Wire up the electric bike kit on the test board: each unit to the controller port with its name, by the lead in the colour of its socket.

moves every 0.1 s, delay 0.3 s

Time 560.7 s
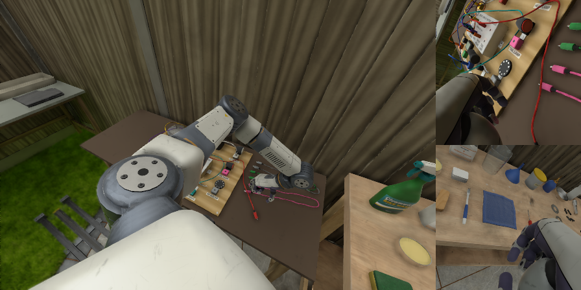C544 R636589173500600500585500552006t518532606i518562608m507544574r490540566l478539559e563573106 L548664344482596479575499434040t515491619i515417617m506457574r490460565l478461559e510571357 E558543

L499509489498481500500t502491499i501505500
L498509489498480500500t501493500i501505500
L499509489498480501500t500498498i501507497m500500499l501500499e498505499
L499510488497481501500t499503500i500503500m501500500l501500500e508490499
L500509487497482500500t500499500m500500501e526471496
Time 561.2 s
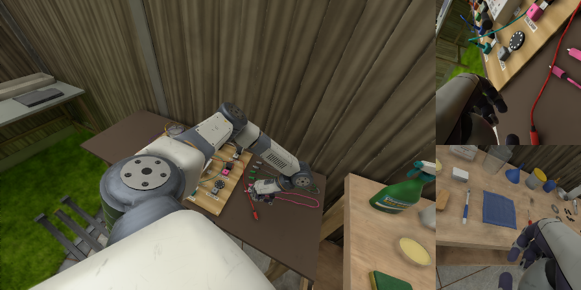C544 R636589173500600500585500552006t518532606i518562608m507544574r490540566l478539559e563573106 L547668338489595471592499460017t517475607i517431608m506457574r490460565l478461559e510576355 E558543

L499508489498481500500t501494498i501506498m500500499e530463494
L499508491498480501500t502483493i503515492m500500497r500500497l500500498e528468491
L498509491498480501500t500500501i499498501m500500501r500500501l500500501e520482492
L499508490498480501500t500505503m500500502r500500501l500500501e514487493
L498508490498481500500i498490504e510492495
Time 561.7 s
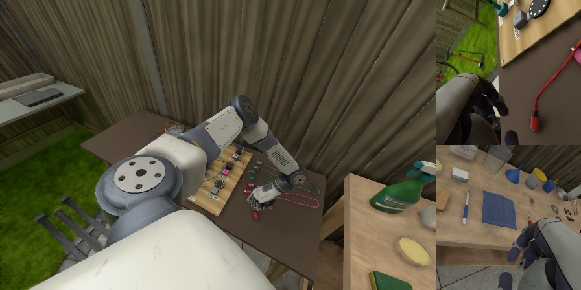C544 R636589173500600500585500552006t518532606i518562608m507544574r490540566l478539559e563573106 L547673332499594466600499492008t517470605i518439606m506457573r490460565l479461559e517569354 E558543

L499508492497484500500e505498497
L500507494497488500500e499503500
L500505496498492500500e498505501
L500502498
L500500499499499500500
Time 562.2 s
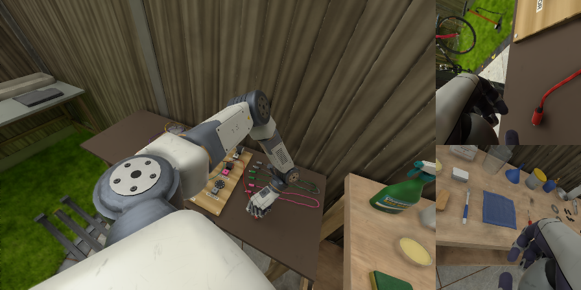C544 R636589173500600500585500552006t518532606i518562608m507544574r490540566l478539559e563573106 L547677328509593463597500523012t518472607i517434608m506457574r490460566l479461560e524563350 E558543

hold
L500500500
L500502500
L498509503501500500500
L496516505503500500500
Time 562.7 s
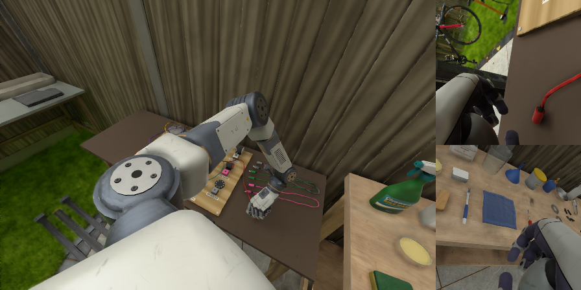C544 R636589173500600500585500552006t518532606i518562608m507544574r490540566l478539559e563573106 L547677327511592462596500528012t518472607i517434608m506457574r490460566l479461560e523564351 E558543

L495519506503500501500
L496518506502500501500
L496516506501500500500e496515499
L497512506e494514501
L498507504e493509502
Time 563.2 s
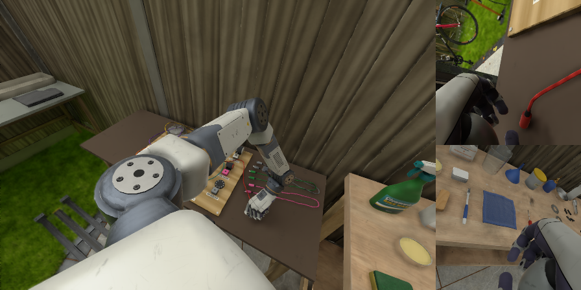C544 R636589173500600500585500552006t518532606i518562608m507544574r490540566l478539559e563573106 L546683329510593465596500528012t518472607i517434608m506457574r490460566l479461560e524568350 E558543

hold
hold
hold
L501501500
L501501501
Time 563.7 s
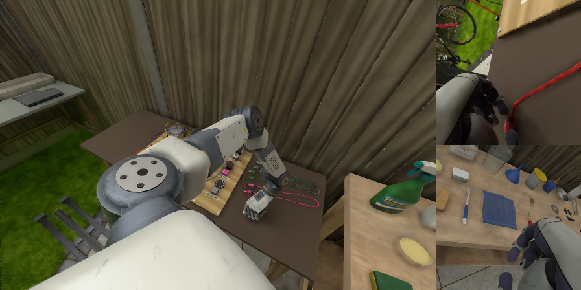C544 R636589173500600500585500552006t518532606i518562608m507544574r490540566l478539559e563573105 L545688330510593466596500528012t518472607i517434608m506457574r490460566l479461560e522574350 E558543

L501501501e499503500
Le498503501
hold
hold
hold
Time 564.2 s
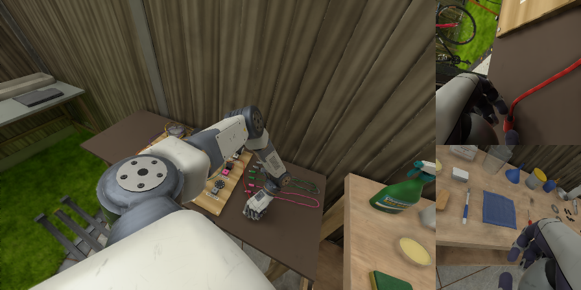C544 R636589173500600500585500552006t518532606i518562608m507544574r490540566l478539559e563573106 L545688331510593466596500528012t518472607i517434608m506457574r490460566l479461560e522574350 E558543

Lt500495500i501505500
hold
Li501505500
Li500505500
Li500505500
Lt500498500i501505500
Lt500501499i500501499
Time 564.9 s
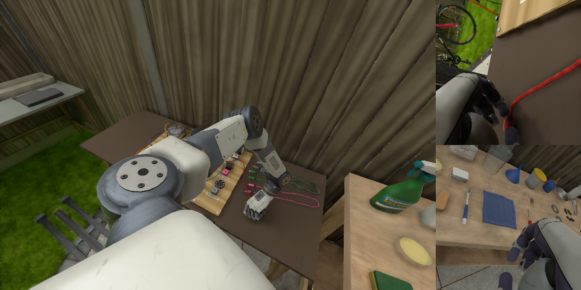C544 R636589173500600500585500552006t518532606i518562608m507544574r490540566l478539559e563573106 L545688331510593466596500528005t518467607i518438608m506457574r490460566l479461560e521574350 E558543

Lt501491495i502509495m500500498r500500499l500500499
Lt502481488i503517488m500500497r500500497l501500497
Lt503475484i505522483m500500497
L500499500m500500497r500500497l501500497
L500496500t504474482i505525481m500500497r500500497l501500497
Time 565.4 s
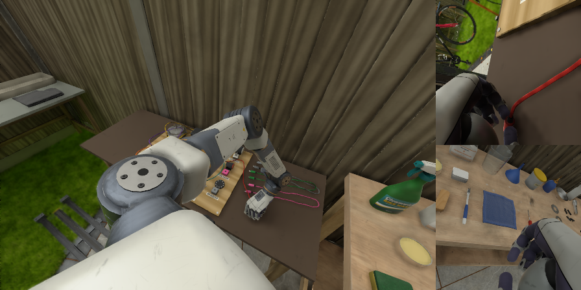C544 R636589173500600500585500552006t518532606i518562608m507544574r490540566l478539559e563573106 L545688331510593466596500528002t518467606i519443608m506457574r490460566l479461560e521574350 E558543

L500491500m500500497r500500497e503489501
L500486500m500500497r500500497l500500498e503484502
L501482500e504480502
L500480500m500500497r500499497l500499498e500481504
L501483500499500500500e500485503
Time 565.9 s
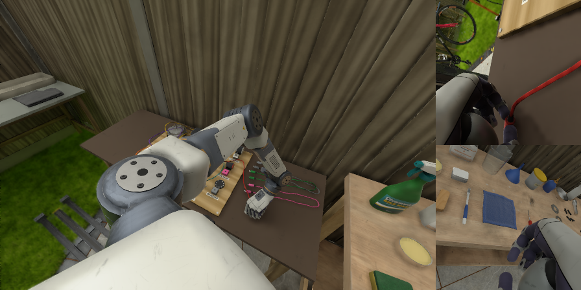C544 R636589173500600500585500552006t518532606i518562608m507544574r490540566l478539559e563573105 L545686331510593466596500528001t518465607i519443609m506457569r490460561l480461555e521573350 E558543

L500491501m500500497e499493502
Lm500499498r499499499l500499499e501499500
hold
hold
Lm500499499r500499499l500499499
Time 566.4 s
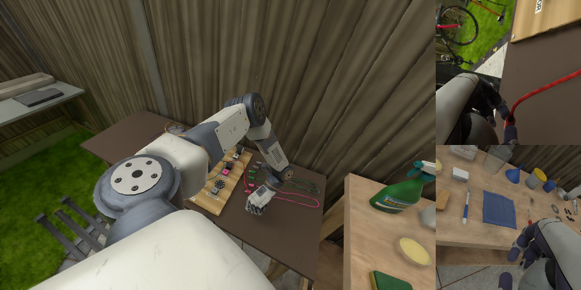C544 R636589173500600500585500552006t518532606i518562608m507544574r490540566l478539559e563573106 L546679331511593465596500528001t518465607i519443609m506457564r491459557l479460552e522565352 E558543

hold
L500499499499502500500e498503501
L499499500497506501500e496507501
L499498501494511501500e495513501
L499498503491514501500e492518501
L499499504489516501500e493522499
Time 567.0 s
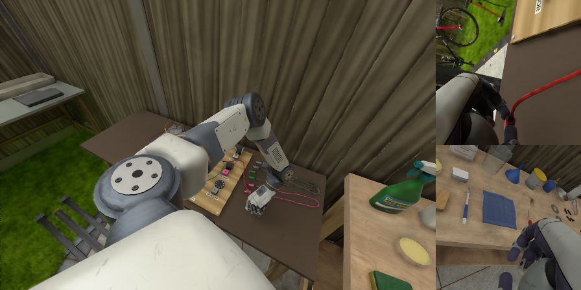C544 R636589173500600500585500552006t518532606i518562608m507544574r490540566l478539559e563573106 L545679331510593464596500526002t518465607i519443609m506455562r490458556l478458551e522565352 E558543

L499499504488517501500e495523497
L500500503488517501500e499523494
L500502503488517501500e500523492
L499505504488517501500
L499509505488517501500
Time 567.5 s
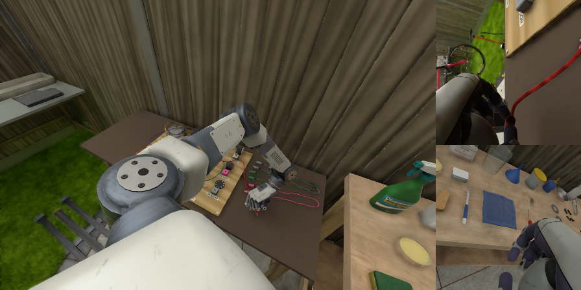C544 R636589173500600500585500552006t518532606i518562608m507544574r490540566l478539559e563573105 L544677332497585448600504501002t518465607i519443609m506455562r490458556l478458551e519574351 E558543

L499511505489517501500
L499512504489517501500
L500513504491515500500
L500514502493511500500
L500515502496506500500
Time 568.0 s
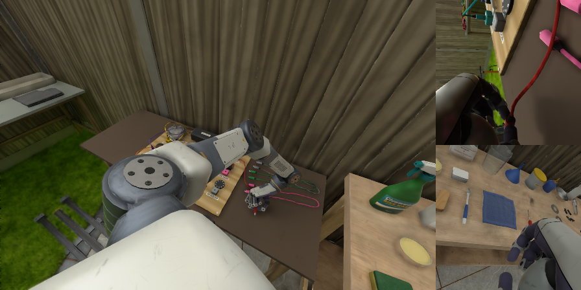C544 R636589173500600500585500552006t518532606i518562608m507544574r490540566l478539559e563573106 L543680334478573435596504472002t518465607i519443609m506455562r490458556l478458551e522585345 E558543

L500515501498503500500
L500512500
hold
L500502500
hold
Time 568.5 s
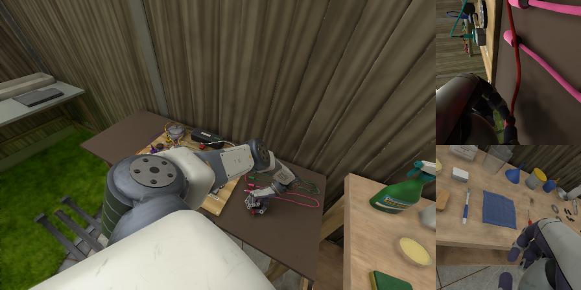C544 R636589173500600500585500552006t518532606i518562608m507544574r490540566l478539559e563573106 L543687334469567432591500459002t518465607i519443609m506455562r490458556l478458551e527594336 E558543

hold
hold
hold
hold
hold
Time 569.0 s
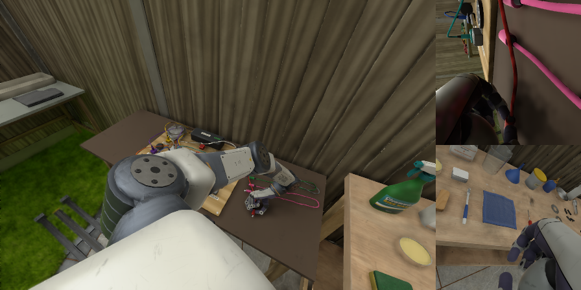C544 R636589173500600500585500552006t518532606i518562608m507544574r490540566l478539559e563573106 L543688334469567432591500458002t518465607i519443609m506455562r490458556l478458551e528596335 E558543

hold
Lt503476483i506523481r500499500
L500501500t502480487i504520485r500499499
L500502500t502484490i504517489
L500503500t501487491i503515490
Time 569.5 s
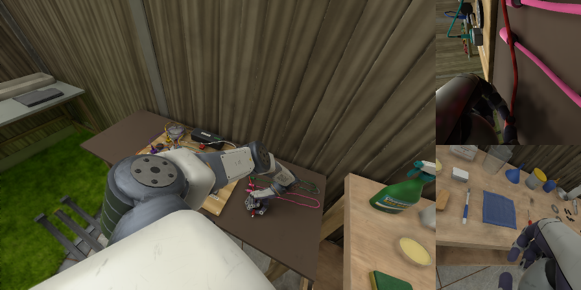C544 R636589173500600500585500552006t518532606i518562608m507544574r490540566l478539559e563573106 L543688334469567432591500459002t518465607i518443609m506455562r490458556l478458551e527596335 E558543

L500503500t501488493i503513492
L500503500t501489494i503512493
L500503500t501490495i502511493
L500504500t501491495i500510493
Li498509495
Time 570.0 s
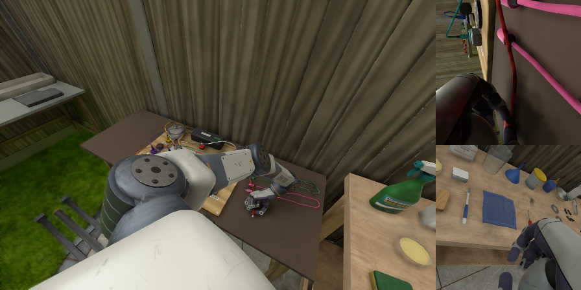C544 R636589173500600500585500552006t518532606i518562608m507544574r490540566l478539559e563573106 L543689334469567432591501459002t518466607i518443608m506455562r490457555l478458551e528597334 E558543

Lt502492496i502509495
Lt502492496
hold
Lt501492496
hold
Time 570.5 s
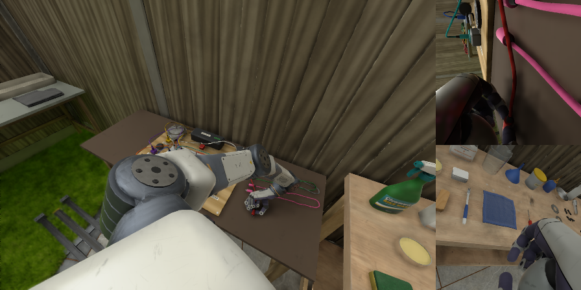C544 R636589173500600500585500552006t518532606i518562608m507544574r490540566l478539559e563573106 L543689334469567433591501459002t517466606i518442608m506455562r490457555l478458551e528597333 E558543

hold
Lt502486493i503515491m500500502r500500501l500500501
Lt503478486i505522484
L500499500t504475483i506525481m500500501
L500496500t504474482i506525480m500500499
L500490500
L500485500i506525479
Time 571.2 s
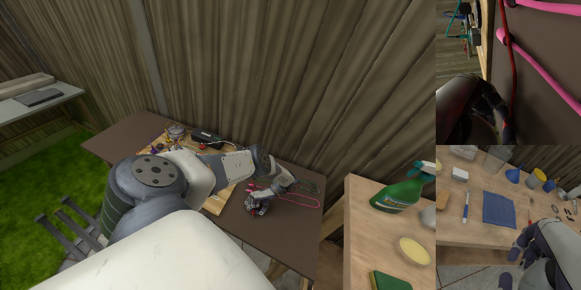C544 R636589173500600500585500552006t518532606i518562608m507544574r490540566l478539559e563573106 L543689335469567433591501459002t516466606i518442608m506455564r490457556l478458551e528597333 E558543

L500480500
L500479500e496479516
L500485500e499485510
hold
hold
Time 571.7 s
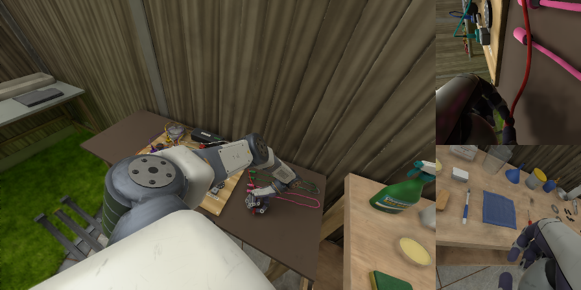C544 R636589173500600500585500552006t518532606i518562608m507544574r490540566l478539559e563573106 L543683334469567433591500458002t516466607i519443609m506455563r490457556l478458551e526592339 E558543

hold
L500498501503502497500t503475482i505525480r499500499l500500499
L499495502507503494500t503477484i505523482
L499491504512505490500t503478485e483476524
L499490503514506488500t503479486i504522483e479475524
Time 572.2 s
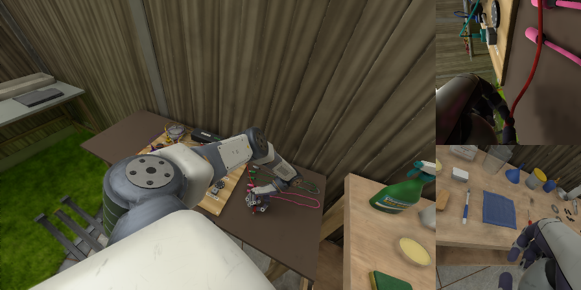C544 R636589173500600500585500552006t518532606i518562608m507544574r490540566l478539559e563573106 L543681334469567433591500458002t516466607i519443609m506455563r490457556l478458551e526588341 E558543

L499489503514506487500e475478523
L499489503514506487500t503480487i504521483e477480519
L499490503515506487500i504521484e482480515
L499490503515506487500t503481488e485480512
L498491503515507487500e482487511
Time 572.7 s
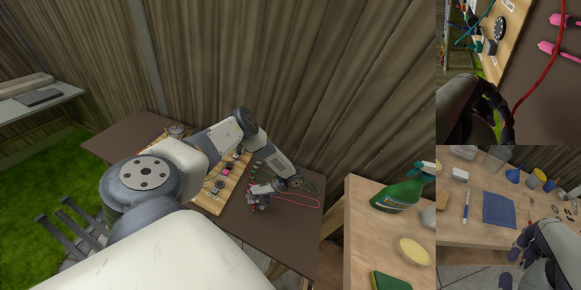C544 R636589173500600500585500552006t518532606i518562608m507544574r490540566l478539559e563573106 L543677336478584451586493450001t515465606i519443609m506455563r489457556l478458551e518577351 E558543

L498491503515507487500e476497511
L498491503515507486500e476502509
L498491503514506487500e475504508
L498492502514506487500e468519505
L498493502514506488500e458537501
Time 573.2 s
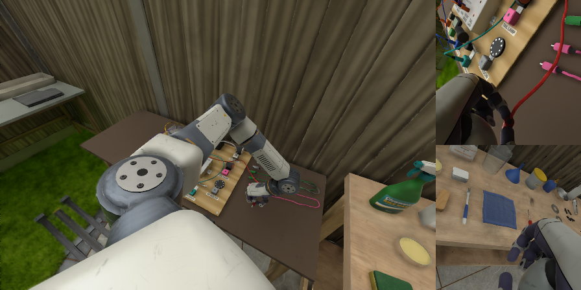C544 R636589173500600500585500552006t518532606i518562608m507544574r490540566l478539559e563573106 L543672339495597476578489438001t514465606i519443609m506455563r489457556l478458551e508570358 E558543

L498493504514506487500e453544496
L497492506515506487500e457539493
L495491508515507487500e461529492
L493490509515507487500e463519494
L489486516515507486500e460507497
